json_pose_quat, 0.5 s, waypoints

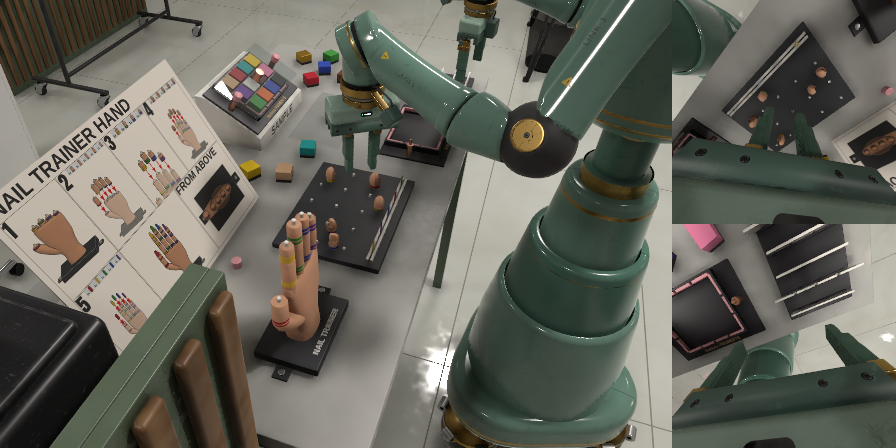R 366 -189 107, 0 0 -100, 0 -100 0, 110. L 387 315 138, -1 0 -100, 73 69 -1, 29. Base. Camera 46 1017 693, 36 -65 -67, -87 -49 1
{"right": {"position": [0.366, -0.189, 0.107], "rotation": [0.000, 1.000, 0.000, 0.000], "gripper": 0.110}, "left": {"position": [0.387, 0.315, 0.138], "rotation": [0.005, -0.395, -0.919, 0.003], "gripper": 0.029}, "base": [0.000, 0.000, 0.000]}

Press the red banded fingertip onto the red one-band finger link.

{"left": {"position": [0.404, 0.211, 0.069], "rotation": [0.004, -0.301, -0.954, 0.001]}}
